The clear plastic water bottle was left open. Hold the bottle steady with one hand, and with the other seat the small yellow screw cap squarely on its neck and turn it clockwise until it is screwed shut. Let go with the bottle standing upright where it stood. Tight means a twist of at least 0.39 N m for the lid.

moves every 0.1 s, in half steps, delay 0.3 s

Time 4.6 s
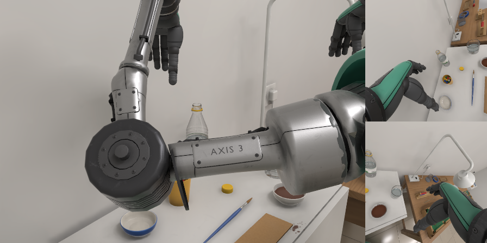C522 R594544464501600500492500600096t515488623i521606624m504606625r487607622l472604602e677526431 L495545435500600500508500400096t515512623i521394624m504394625r487393622l472396602e486553349

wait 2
Li501500500r500511501l500502501
Li502500500m501500500r500542494l502524507
Lm502500500r502564467l506554496
Li502500500r503552448l507562468
Lr502525453l504539454
Lr501504475l501512464
Ll500500483
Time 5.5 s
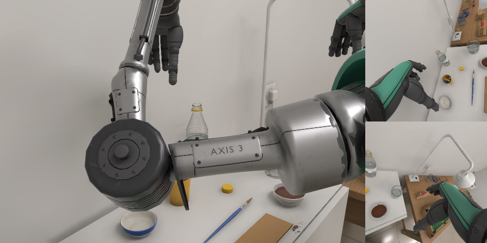C522 R594544464501600500492500600096t515488623i521606624m504606625r487607622l472604602e677526431 L495545435500600500508500400096t515512623i523395624m505394625r488435615l474421609e486553349

Li500502501r500500497l501500495
R493510501498498510500t500505501i500495501m500495500r500495500l500497502 L505506517500508503500t500494501i500509501m500506500l501500497
R480530505496496525500 L515516543500518506500t500489501i500514501m500512500
R475544509497496535500i500495501m500495500r500495500l500497502 L521522565500526508500t500488501i500512500m500512500
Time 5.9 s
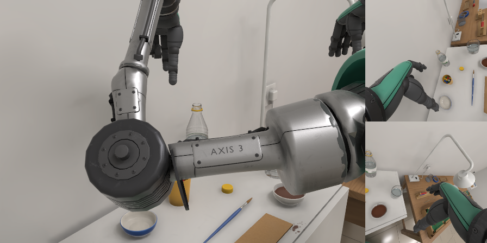C522 R594544464501600500492500600096t515488623i521606624m504606625r487607622l472604602e677526431 L495545435500600500508500400096t515512623i524395624m506394625r490460568l478461562e486553349

R474546510497494538500t500504500i500496500m500495500r500495500l500496502 L524526575499530511500t500487500i500510499m500512500l500500499
R473546508495494539500t500506501m500499500 L526528579502532511500t500487500i500510500m500512500
R471546507495494539500t500516502i500493501m500497500 L526528579504534510500t500494500i500505500m500511500
R471546507495494539500t500504501i500499500 L524528578504534510500t500494500i500504500m500505500
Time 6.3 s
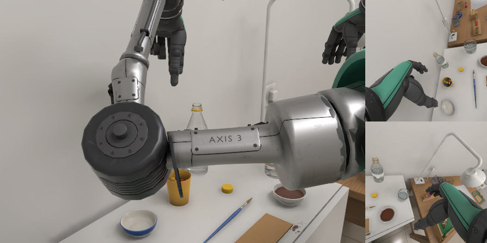C522 R589551465482598498489500599092t515493624i521600625m504601625r488601622l472601604e682536432 L497549444495600499493499400078t515501624i524409625m506405625r490460566l479461560e485542351

R473546508495494539500t500497499i500501500 L524528578504532510500t500496500i500502500
R473548508495494539500 L524528578504532510500t500486499i499507500m500504499r500499498l501500498
R471548507497494538500t500495499 L526528579507534510500t500499500i500501500m500501500r500499500l501500500
R470548508497496538500 L526530579508534509500
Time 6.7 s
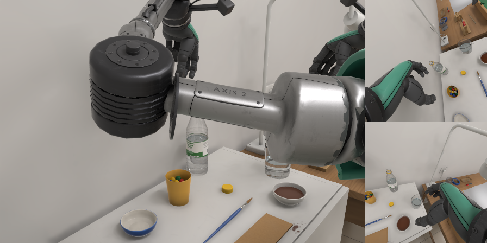C522 R582560466458590493484500599077t515504626i521595626m504598625r488598622l472598606e687546431 L501554459488599501472498404061t515492624i524416625m506417625r490460566l478461560e486527356

R470548508495496539500 L524530578508534509500r500500501l500500501
R471550507495494539500 L523534573508532509500t500502500
R471550507495494539500 L523540571508532509500
R467550505495494539500 L518546556507528507500
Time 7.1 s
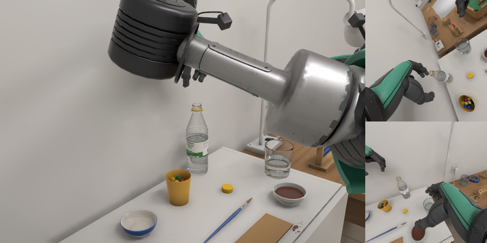C522 R574570468432572487480498598086t515496624i521597626m504598625r488598622l472598606e692563426 L507561478481598508448497415054t515488624i524419625m506418625r490459566l479461559e494514374

R466550504495494539500 L509550534507522505500
R466550501497496538500 L505540514505514503500
R465548500497496538500
R465546497497494535500 L501502499
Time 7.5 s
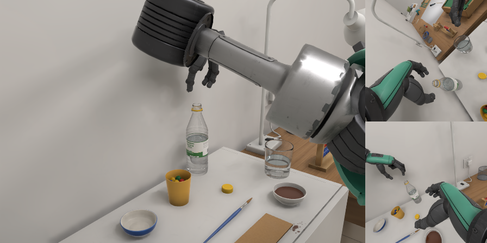C522 R567580469415549481476496597086t515496624i521597626m504598625r488598622l472598606e690577421 L511571492478596517431496428056t515488624i524418625m506417625r490460566l479461560e498517386

R465544494497496532500 L500498500
R475532496499498523500
hold
hold
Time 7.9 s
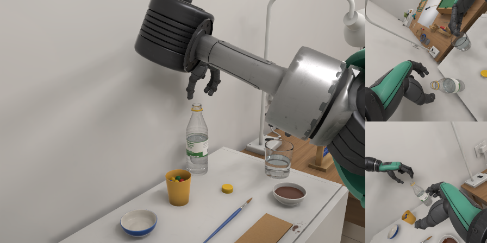C522 R560589469407527476473492596086t515496624i521597626m504598625r488598622l472598606e687582419 L511574493478596519428497431056t515488624i524418625m506417625r490460566l479461560e498518386

hold
hold
hold
L496518504t500496500i500503500m501503500
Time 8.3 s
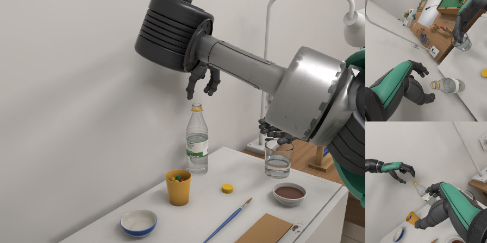C522 R556593469405517475473490596086t515496624i521597626m504598625r488598622l472598606e684583419 L511574493478596519428497431056t515488624i524418625m506417625r490460566l479461560e498518386

L491538508t500495500i500505500m501505500
L491544508499500499500t500495500i500505500
L494538508t500496500i500505500m500505500
L498530504t500496500i500505500m500505500
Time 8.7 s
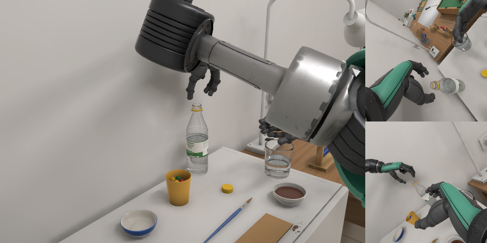C522 R556593468405518475473490596086t515496624i521597626m504598625r488598622l472598606e684583419 L510577494478596519428497431053t515487624i524419625m506419625r490460566l479461560e498520387

L500520500t500496500i500505500m500505500
L499508499t500496500i500505500m500505500
L499502499t500496500i500505500m500505500
R500500500 L500500500t500496500i500505500m500505500
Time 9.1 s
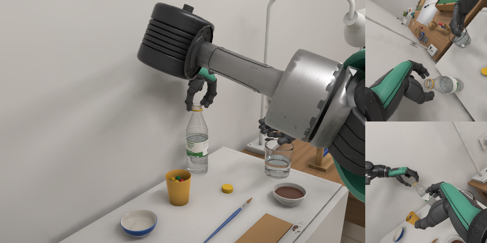C522 R556593469405518475473490596086t515496624i521597626m504598625r488598622l472598606e684583419 L509584495478596519428497431043t515482624i524425625m507424625r490460566l479461560e498522389

Lt500496500i500505500m500505500
Lt500496500i500505500m500505500
Lt500496500i500505500m500505500
Lt500496500i500505500m500505500
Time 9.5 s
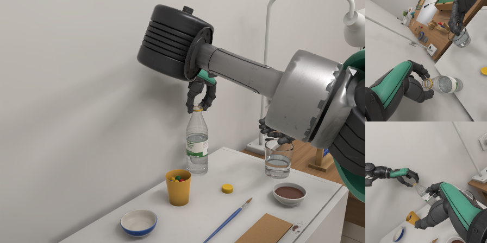C522 R556593468405518475473490596086t515496624i521597626m504598625r488598622l472598606e684583419 L509585495478596519428497431032t515478624i524431625m507430625r490460566l479461560e498523389

Lt500496500i500505500m500505500
Lt499500500i500501500m500501500
Lt500489497i499504498m499505497r500500499l500500499
L501498499t502478493i498509496m499509495r500500497l500500497
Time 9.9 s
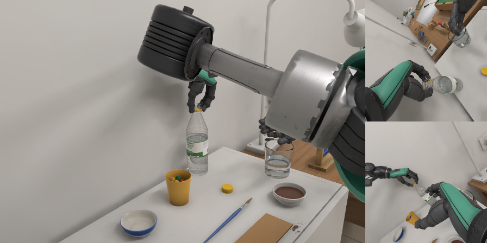C522 R556593469405518475473490596086t515496624i521597626m504598625r488598622l472598606e684583419 L509585495478596519428497431022t515474625i524437626m507436626r490460566l479461560e498523389

R500500500499500501500 L502488496t503471489i498513495m499513494l501500497
R499500499 L506472492r500500497
R499500499 L516456485t502474490i498513496m500514494r500500497l501499498
L528448475l501500498
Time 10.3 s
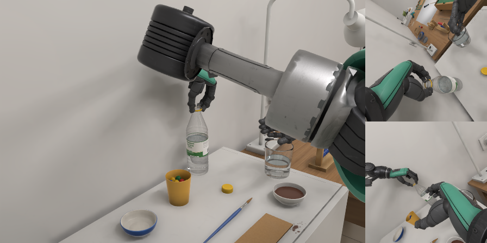C522 R556593469405518475473490596086t515496624i521597626m504598625r488598622l472598606e684583419 L509585495478596519428497431019t515472624i523439625m506437625r490460565l479461559e498523389

L545452457r500500497l500500498
L557464444r500500497l500500498
L564478437
L569488436r500499497l500499498
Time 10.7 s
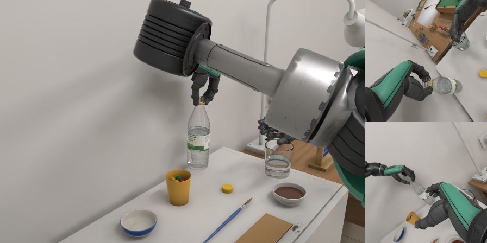C522 R556593469405517475473491596086t515496624i521597626m504598625r488598622l472598606e683583419 L512578492478596519428497431017t516470624i524439625m507437625r490460561l479460555e497519385

L569492436
L568494438
L574494444500500500500m498515493r500499499l500499499
L580494455
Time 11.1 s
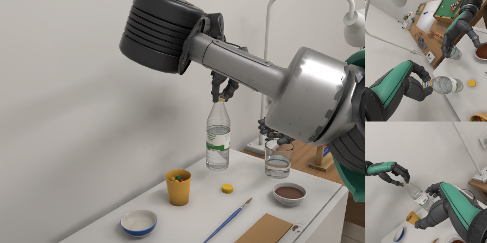C522 R556593468405517475473491596086t515496624i521597626m504598625r488598622l472598606e683583419 L526573479478596519428498431017t516470624i524439625m507437625r490460559l479460553e494516375

L585494475
L585496493t501475491r499499499l500499499
L578496506
L563498513
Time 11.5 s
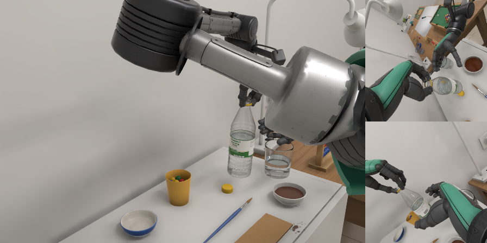C522 R556593468405517475473491596086t515496624i521597626m504598625r488598622l472598606e683583419 L544572467478596520428498431017t516470624i524439625m505437625r490458557l478459552e495511371

L548498511
L534498507
L520496504
hold
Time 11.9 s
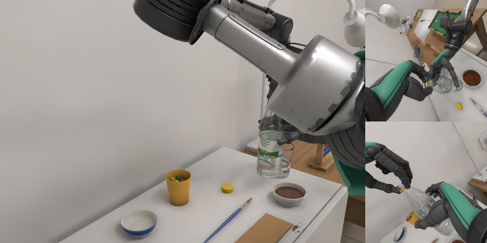C522 R556593469405517475473491596086t515496624i521597626m504598625r488598622l472598606e683583419 L559572469478596519428497431017t516470624i524440625m505437625r490458556l478458551e502503379

hold
hold
hold
Rt500503500i500498500m500497500r500497500l500501500
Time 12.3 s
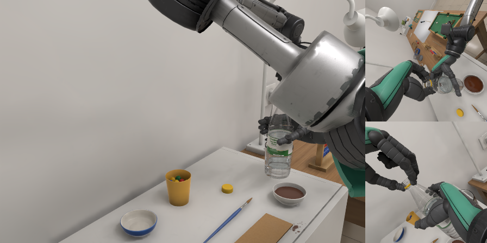C522 R556593469405517475473491596086t515496624i521597626m504598625r488598622l472598606e683583419 L563572469478596519428497431017t516470624i524440625m505437625r490458556l478458551e504502381

Rt500505500i500496500m500495500r500495500l500499500
R501500501501500499500t500505500i500496500m500495500
Rt500505500i500496500m500495500r500495500l501495502
Rt500505500i500496500m500495500r500495500l500494502
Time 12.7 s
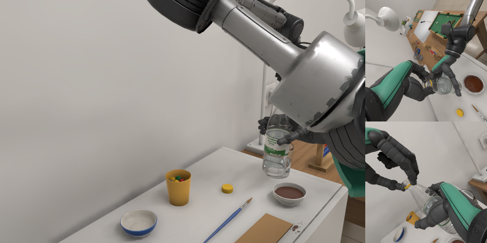C522 R556593469405517475473491596083t515498624i521596626m504596625r488596622l472599605e683583419 L562572469478596519428498431017t516470624i524440625m505437625r490458556l478458551e504502381

Rt500505500i500496500m500495500r500495500l500494502
Rt500505500i500496500m500495500r500495500l499495501
Rt500504500i500496500m500495500r500495500l499499499 Lt500475490r500499500
R499498499t500504500i500496500m500495500r500495500l499501499
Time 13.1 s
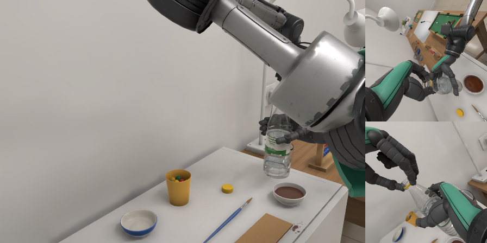C522 R556593469405518475473490596073t515503624i521591626m504590625r488591622l473591609e683582419 L563572469478596519428498431017t516470624i524440625m505437625r490458556l478458551e504502381

Rt500504500i500496500m500495500r500495500l499503498
Rt500504500i500496500m500495500r500495500l499503498
Rt500504500i500496500m500495500r500495500l499503498
R499500499t500504500i500496500m500495500r500495500l499508498
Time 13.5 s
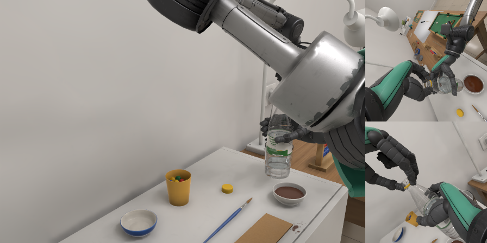C522 R556593469405518475473490596062t515508624i521586626m504584625r488585622l473583611e683582419 L563572469478596519428498431017t515470624i524440625m505437625r490457556l478458551e504502381

R496500498t500504500i500495500m500495500r500495500
R495500497t500499500i500495500m500495500r500495500
R493500495i500495500m500495500r500501500
R492500497i500494500m500495500r500501500
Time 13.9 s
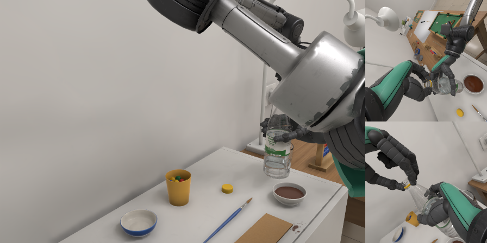C522 R556593469405518475473490596051t515513624i521581626m504578625r488578622l473586610e683583419 L562572469478596519428498431017t514470624i523440625m505437625r490457556l478458551e504502381

R493500498i500494500m500495500
R496500498i500494500m500495500
R497500497i500494500m500495500
Ri500500499m500495500
